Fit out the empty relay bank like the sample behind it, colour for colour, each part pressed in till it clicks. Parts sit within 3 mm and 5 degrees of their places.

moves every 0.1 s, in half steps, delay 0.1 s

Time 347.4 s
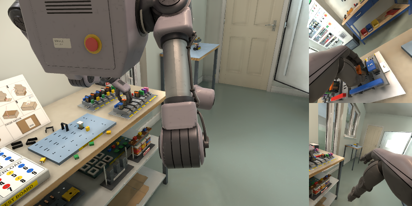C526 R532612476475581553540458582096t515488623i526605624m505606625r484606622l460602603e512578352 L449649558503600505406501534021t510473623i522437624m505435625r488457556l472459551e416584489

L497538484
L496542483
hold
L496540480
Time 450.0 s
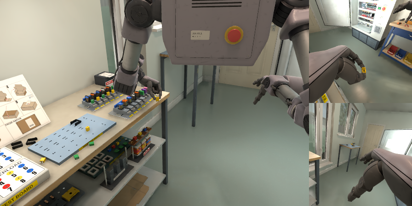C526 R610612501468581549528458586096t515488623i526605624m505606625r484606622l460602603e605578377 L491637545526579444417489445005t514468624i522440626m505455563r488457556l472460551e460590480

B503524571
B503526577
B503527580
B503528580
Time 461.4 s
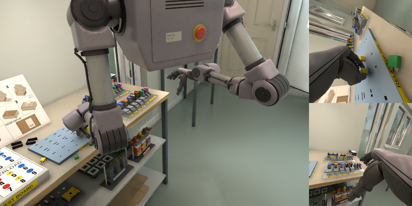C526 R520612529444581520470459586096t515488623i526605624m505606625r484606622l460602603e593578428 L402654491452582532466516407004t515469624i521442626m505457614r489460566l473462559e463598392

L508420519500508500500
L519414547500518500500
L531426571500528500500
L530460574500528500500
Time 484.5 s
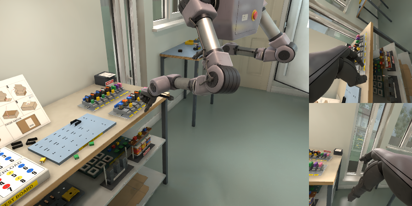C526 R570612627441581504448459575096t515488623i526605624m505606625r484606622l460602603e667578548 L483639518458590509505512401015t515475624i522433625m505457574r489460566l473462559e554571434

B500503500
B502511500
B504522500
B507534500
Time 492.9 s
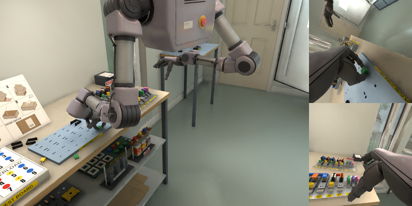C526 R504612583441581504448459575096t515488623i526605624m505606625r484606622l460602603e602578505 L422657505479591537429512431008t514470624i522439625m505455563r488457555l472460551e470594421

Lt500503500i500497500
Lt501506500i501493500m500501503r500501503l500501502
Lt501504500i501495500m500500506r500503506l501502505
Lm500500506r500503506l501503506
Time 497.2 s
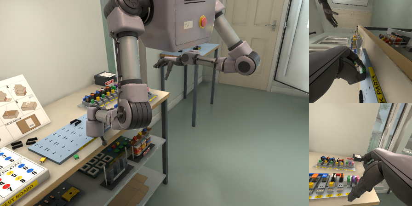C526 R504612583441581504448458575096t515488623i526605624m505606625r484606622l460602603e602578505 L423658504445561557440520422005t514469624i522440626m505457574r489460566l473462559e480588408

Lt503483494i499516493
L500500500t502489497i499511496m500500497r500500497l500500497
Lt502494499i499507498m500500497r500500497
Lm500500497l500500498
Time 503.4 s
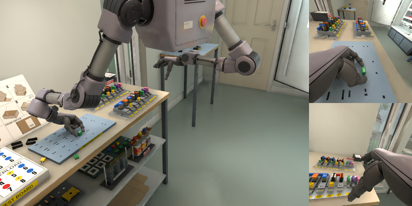C526 R504612583441581504448459575096t515488623i526605624m505606625r484606622l460602603e602578505 L399657492554580473469489406018t515476624i522431626m505456574r489460565l473462559e430590449

L508496494523500540500
L512496493528500549500
L513496494531500552500
L515496496532500554500
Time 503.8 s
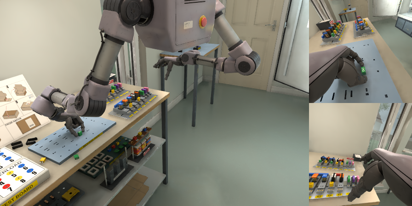C526 R504612583441581504448459575096t515488623i526605624m505606625r484606622l460602603e602578505 L399657491527595487471495405018t515476624i522431626m505456574r489460566l473462559e443592428

L513496494533500555500
L513498494533500555500
L512500495532500554500
L512502495532500554500
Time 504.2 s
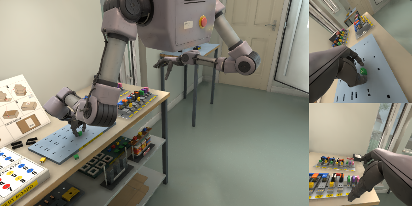C526 R504612583441581504448459575096t515488623i526605624m505606625r484606622l460602603e602578505 L400656491488599510470506405018t515476624i522431626m505456574r489460566l473462559e456588411

L510502494531500550500
L508502494526498543500
L503502497519498531500
L503502500510500518500
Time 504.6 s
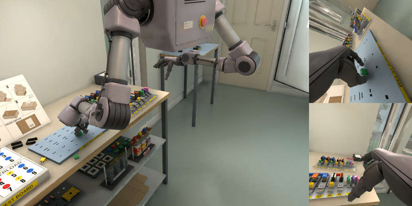C526 R504612583441581504448459575096t515488623i526605624m505606625r484606622l460602603e602578505 L401656491456585529467514407018t515476624i522431626m505456574r489460566l473462559e467585404

L500502500505500509500
hold
hold
hold
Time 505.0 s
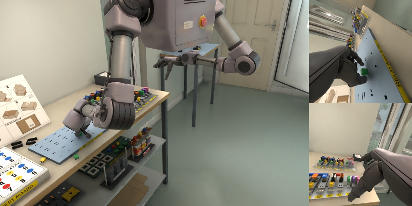C526 R504612583441581504448459575096t515488623i526605624m505606625r484606622l460602603e602578505 L401656491451582532466516407018t515476624i522431626m505456574r489460566l473462559e468585403

Lm500505501
Lm500501505
Lm500500506
Lm500500507
Lm500501505
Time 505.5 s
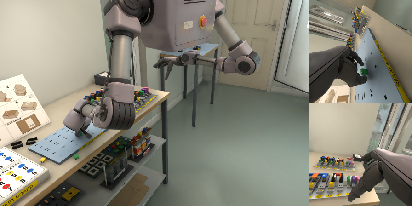C526 R504612583441581504448459575096t515488623i526605624m505606625r484606622l460602603e602578505 L401656491451582531466516407017t515476624i522431626m505458580r489460566l473462559e468585403

Lm500502504
Lm500501505
Lm500501505
Lm500501505
Lm500501505
Lm500501505
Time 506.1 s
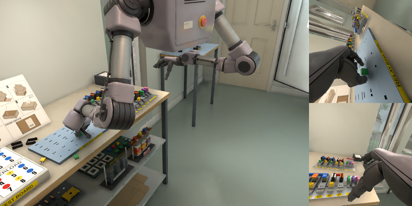C526 R504612583441581504448459575096t515488623i526605624m505606625r484606622l460602603e602578505 L401656491451582531466516407016t515476624i522431626m505461591r489460566l473462559e468585403

Lm500500505
Lt501494500i499507500m500500505
Li499509500m500500505
Lt501495500i499509499m500500505
Li499511498m500500505
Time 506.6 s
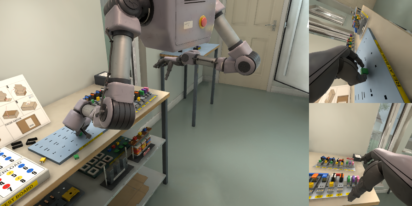C526 R504612583441581504448459575096t515488623i526605624m505606625r484606622l460602603e602578505 L401656491451582531466516407006t515471624i522439626m505461599r489460566l473462559e468585403

Lt501498500i499511497m500499505
Lt501497500i499511497m500499505
Lt501494500i499512496m500499505
Lt502491499i499513495m500499505
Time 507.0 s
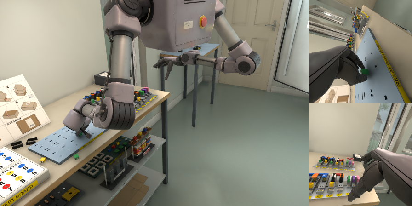C526 R504612583441581504448459575096t515488623i526605624m505606625r484606622l460602603e602578505 L401656491451582532466516407006t515473625i521445625m505460605r489460566l473462559e468585403

Lt502488497i499515493m500499505
Lt503484495i499515493m500498505
Lt504482494m500498505
hold
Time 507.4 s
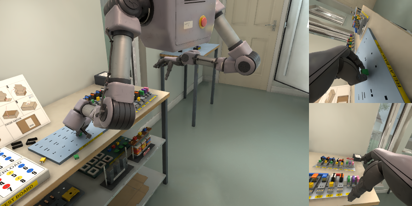C526 R504612583441581504448458575096t515488623i526605624m505606625r484606622l460602603e602578505 L401656491451582532466516407006t515473625i521446624m505458612r489460566l473462559e468585403

hold
L500484500
L500466500
L499438508500496500500
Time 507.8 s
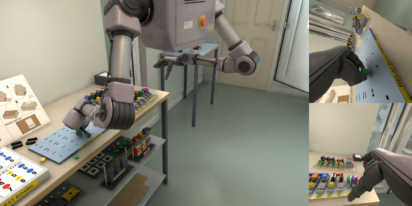C526 R504612583441581504448459575096t515488623i526605624m505606625r484606622l460602603e602578505 L401653491452582531466516407006t516473625i521446624m505457614r489460566l473462559e467584402

L495418522500490500500
L489416549500476500500
L483430567500464500500
L483464569500462500500
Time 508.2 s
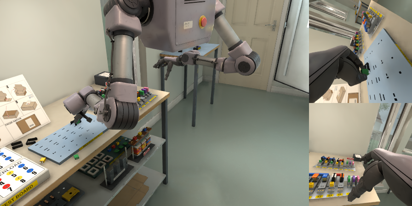C526 R504612583441581504448459575096t515488623i526605624m505606625r484606622l460602603e602578505 L399638497448582525477515404006t516473625i521446624m505457614r489460566l473462559e471585403

L485492560500468500500
L491504533500482500500
L497502513
hold
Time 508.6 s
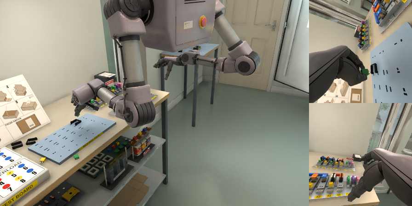C526 R504612583441581504448458575096t515488623i526605624m505606625r484606622l460602603e602578505 L397636507445582516495515401006t516473625i521446624m505457614r489460566l473462559e482595425

L500500500501500502500
hold
hold
B500499500
B499493496
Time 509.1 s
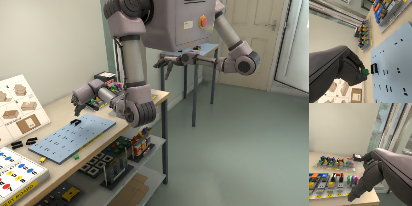C526 R504612583441581504448459575096t515488623i526605624m505606625r484606622l460602603e602578505 L397636507444582516495516401006t516473625i521446624m505457614r489460566l473462559e483595425

B496482489
B493469481
B490457475
B488448470
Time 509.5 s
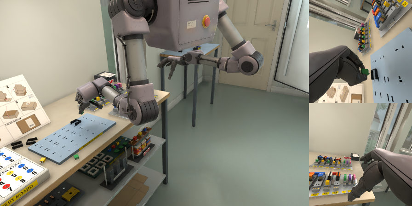C526 R516612589441581506451459577096t515488623i526605624m505606625r484606622l460602603e612578507 L405636516445582518491516402006t516473625i521446624m505457614r489460566l473462559e490595433

B486441466
B485437462
B484435461
B485439464
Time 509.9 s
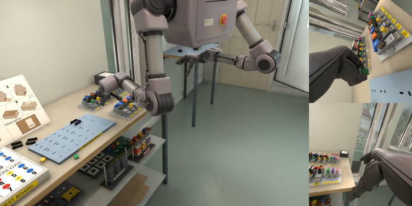C526 R549612602442581512459458581096t515488623i526605624m505606625r484606622l460602603e637578511 L431636541447582524481516403006t516473625i521446624m505457614r489460566l473462559e507595450

B486443466
B488450470
B491459475
B494472483
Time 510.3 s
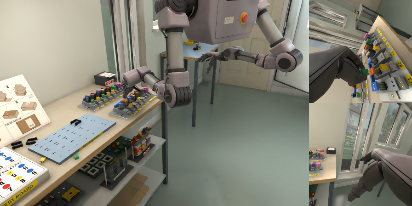C526 R580612610444581518467458585096t515488623i526605624m505606625r484606622l460602603e658578511 L457636561450582528473516405006t516473625i521446624m505457614r489460566l473462559e523595462

B497485491
L496500498
hold
hold
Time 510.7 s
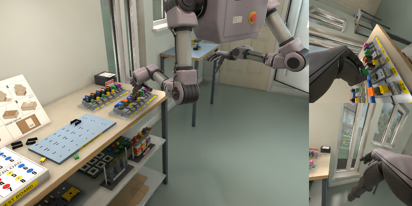C526 R587612612444581519469459586096t515488623i526605624m505606625r484606622l460602603e661578511 L463636565450582529470516406006t516473625i521446624m505457614r489460566l473462559e526595464

hold
hold
hold
L505522506491500505500
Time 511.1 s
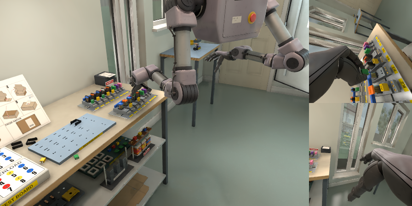C526 R587612612444581519469458586096t515488623i526605624m505606625r484606622l460602603e661578511 L463636565450582530470516406006t516473625i521446624m505457614r489460566l473462559e526595464

L510542512485500510500
L510550512490500506500
L504546505
L499528498
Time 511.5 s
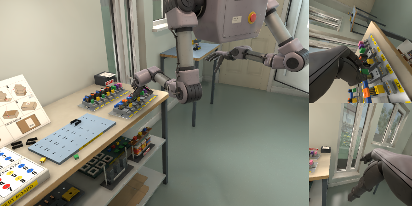C526 R587612612444581519469458586096t515488623i526605624m505606625r484606622l460602603e661578511 L465644567447581524470508405006t516473625i521446624m505457614r489460566l473462559e531597471

L500514500
hold
hold
hold
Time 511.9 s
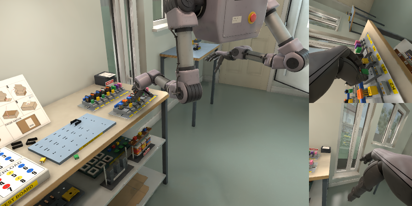C526 R587612612444581519469458586096t515488623i526605624m505606625r484606622l460602603e661578511 L465647567447581524470508405006t516473625i521446624m505457614r489460566l473462559e531597471

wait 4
L499500498
hold
L499500498
hold
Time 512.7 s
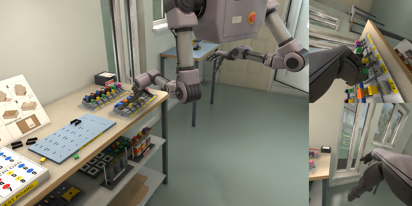C526 R587612612444581519469459586096t515488623i526605624m505606625r484606622l460602603e661578511 L464647567447581524470508405006t516473625i521446624m505457614r489460566l473462559e531597471

hold
L498504501497498503500
L498508501497498505500
L500508503497498505500
L500508500
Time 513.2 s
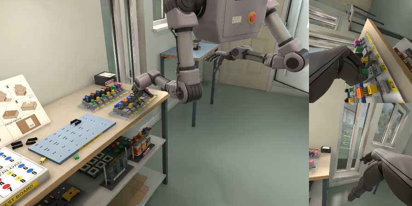C526 R587612612444581519469458586096t515488623i526605624m505606625r484606622l460602603e661578511 L464648567445580522470506405006t516473625i521446624m505457614r489460566l473462559e532597473

L500508500
L500506500498500501500
L500504500
hold
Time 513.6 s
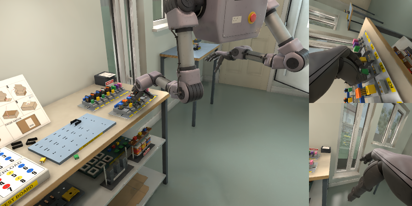C526 R587612612444581519469459586096t515488623i526605624m505606625r484606622l460602603e661578511 L464649567444580521471505405006t516473625i521446624m505457614r489460566l473462559e533597473

hold
hold
L501504502502500499500
L503506500
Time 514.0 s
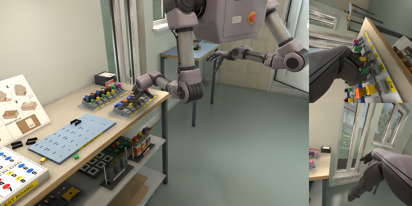C526 R587612612444581519469459586096t515488623i526605624m505606625r484606622l460602603e661578511 L464649567444580521471505404006t516473625i521446624m505457614r489460566l473462559e533597473

L502510499
L502516496500500500500
L503520495t502496500i500506498
L505526493t502494500i499509496m500499500
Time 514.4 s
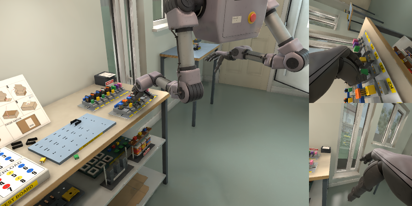C526 R587612612444581519469458586096t515488623i526605624m505606625r484606622l460602603e661578511 L464649567443579522471506405006t515473624i521446624m505458613r489460566l473462559e533597473

L506530492t503492500i499512494m500497501
L508530491t503488500i499514493m500493507
L509534489t503485499i499514493m500490509
Lt504482497i499513494m500488510
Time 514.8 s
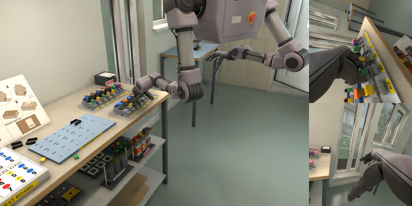C526 R587612612444581519469458586096t515488623i526605624m505606625r484606622l460602603e661578511 L464651567443579522471506405006t515476627i521449623m505462608r489460566l473462559e533597473

hold
hold
hold
L511536488
L513540487
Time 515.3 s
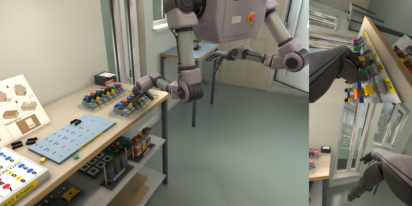C526 R586612612444581519469458586096t515488623i526605624m505606625r484606622l460602603e661578511 L464651567442579522471506405005t515475627i521448623m505461608r489460566l473462559e534597473

hold
hold
hold
L514542486
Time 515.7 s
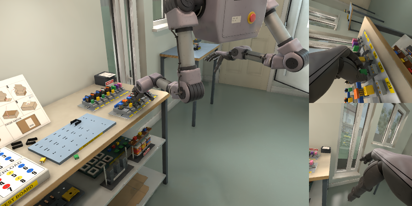C526 R586612612444581519469458586096t515488623i526605624m505606625r484606622l460602603e661578511 L464651567442578523471506405005t515475627i521448623m505461607r489460566l473462559e534597473

L517546486
hold
hold
Lt503492496i500503499m500496506
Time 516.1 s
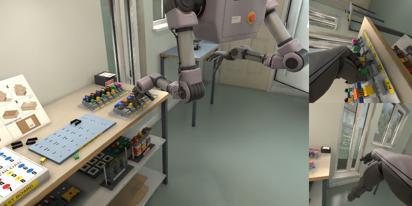C526 R586612612444581519469458585096t515488623i526605624m505606625r484606622l460602603e661578511 L464651567442578523471506405005t514475627i521449623m505461606r489460566l473462559e534597473

Lt503493495i499504499m500495507
Lt504492495i500505499m500494507
L510538487t505485493i499507497m500490510
L507538486t506481494i500508497
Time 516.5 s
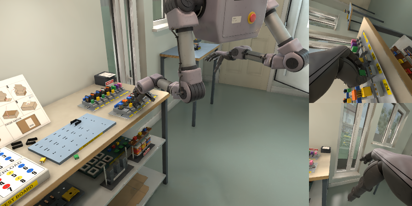C526 R587612612444581519469458586096t515488623i526605624m505606625r484606622l460602603e661578511 L465652567442579522471506405005t514477624i521449624m505465600r489460566l473462559e535597473

Li499509496
hold
Li500502498m500495507
Li500503498m500494508
L507534486i500505497m500492509
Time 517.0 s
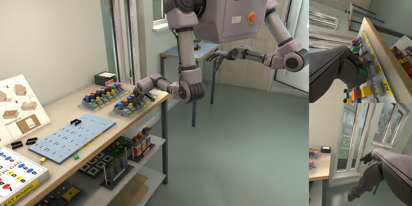C526 R586612612444581519469458586096t515488623i526605624m505606625r484606622l460602603e661578511 L465652567443579523471507405005t514475623i521448623m505463599r489460566l473462559e534597473

L504516492498500494500i499507497m500492509
L497494497500500494500i499510497m500492509
L496482501i499509497
L494476505503500497500i500506498m500502503
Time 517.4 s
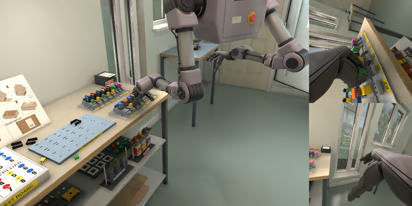C526 R587612612444581519469459586096t515488623i526605624m505606625r484606622l460602603e661579511 L464650566445580523471507405006t518472622i521444625m505458604r489460566l473462559e533597472

L495476504i499513495m500506500
L497480500i499515493m500508499
L502488499m500506500
L500494500m500501504
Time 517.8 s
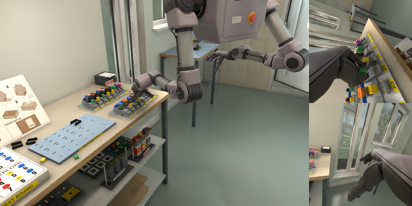C526 R587612612444581519469459586096t515488623i526605624m505606625r484606622l460602603e661578511 L464646567445580524471508405002t518472622i521444625m505465603r489460566l473462559e532597471

Li499514494m500493508
hold
hold
Lm500489510
